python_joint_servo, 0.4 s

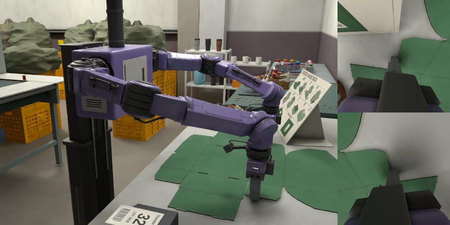R joints 87 30 75 61 -59 -89 56, 628 -227 16, 0 -1 -100, 1 -100 1, 0. L joints 87 33 75 63 -60 -88 56, 625 252 16, 0 2 -100, 1 -100 -2, 0. Torso joints 719. Base. Camera 700 -1085 508, -36 89 -28, 93 37 -1
right.servo_j([1.516, 0.516, 1.311, 1.058, -1.022, -1.552, 0.985])
right.gripper.move(0.000)
left.servo_j([1.518, 0.580, 1.312, 1.097, -1.041, -1.544, 0.983])
left.gripper.move(0.000)
torso.move(0.719)
base.move(0.000, 0.000, 0.000)

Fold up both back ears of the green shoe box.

right.servo_j([1.621, 0.496, 1.308, 1.104, -0.921, -1.650, 1.072])
left.servo_j([1.609, 0.564, 1.335, 1.145, -0.954, -1.660, 1.080])
torso.move(0.720)
